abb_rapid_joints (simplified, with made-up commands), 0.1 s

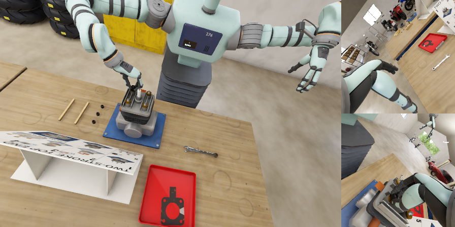R joints 76 85 -60 107 -72 76 103, 453 -232 225, 0 5 -100, 3 100 5, 6, tips 8 30 103, 21 47 106, 5 51 106. L joints 135 112 -88 127 -111 100 -167, 391 329 397, 0 0 -100, -100 0 0, 81, tips 13 10 103, 18 -89 104, 3 -90 105. Torso joints 212. Base. Camera 871 -115 665, -60 8 -79, -14 97 20
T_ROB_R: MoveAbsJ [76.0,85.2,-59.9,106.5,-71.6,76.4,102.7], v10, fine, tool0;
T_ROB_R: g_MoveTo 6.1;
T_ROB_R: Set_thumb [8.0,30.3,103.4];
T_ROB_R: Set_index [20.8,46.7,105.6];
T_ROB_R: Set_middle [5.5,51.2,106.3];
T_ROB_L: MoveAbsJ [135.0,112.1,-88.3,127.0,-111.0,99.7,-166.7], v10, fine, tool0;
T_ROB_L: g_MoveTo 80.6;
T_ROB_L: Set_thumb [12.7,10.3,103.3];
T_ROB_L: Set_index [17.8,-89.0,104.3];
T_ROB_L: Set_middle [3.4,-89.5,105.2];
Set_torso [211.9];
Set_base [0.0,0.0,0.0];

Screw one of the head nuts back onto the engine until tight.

T_ROB_R: MoveAbsJ [72.3,92.6,-58.4,116.7,-74.2,57.1,131.8], v500, fine, tool0;
T_ROB_R: g_MoveTo 0.0;
T_ROB_R: Set_thumb [14.0,38.0,101.5];
T_ROB_R: Set_index [18.9,41.0,103.5];
T_ROB_R: Set_middle [5.0,44.5,103.2];
T_ROB_L: MoveAbsJ [135.0,112.0,-88.3,127.0,-111.1,99.7,-166.6], v20, fine, tool0;
Set_base [0.1,0.0,0.0];
